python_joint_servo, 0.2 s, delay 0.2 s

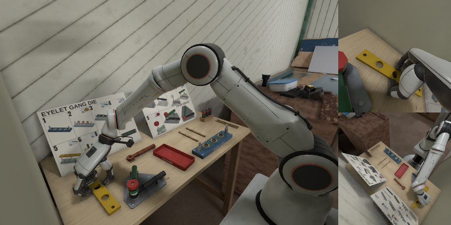R joints -19 44 85 34 57 -120, 625 335 -2, 0 1 -100, 0 100 1, 21, tips 23 37 155, 24 96 156, 9 62 96, -14 57 86, -30 57 78. Torso joints 510. Base. Camera 52 484 546, 66 -64 -39, -71 -71 -2
arm.servo_j([-0.327, 0.768, 1.487, 0.601, 0.997, -2.090])
arm.gripper.move(0.021)
arm.move_thumb(0.023, 0.037, 0.155)
arm.move_index(0.024, 0.096, 0.156)
arm.move_middle(0.009, 0.062, 0.096)
arm.move_ring(-0.014, 0.057, 0.086)
arm.move_little(-0.030, 0.057, 0.078)
torso.move(0.510)
base.move(0.000, 0.000, 0.000)

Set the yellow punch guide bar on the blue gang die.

arm.servo_j([-0.329, 0.755, 1.487, 0.588, 1.006, -2.078])
arm.gripper.move(0.006)
arm.move_thumb(0.024, 0.047, 0.151)
arm.move_index(0.026, 0.086, 0.153)
arm.move_middle(0.009, 0.063, 0.090)
arm.move_ring(-0.014, 0.058, 0.082)
arm.move_little(-0.030, 0.059, 0.073)
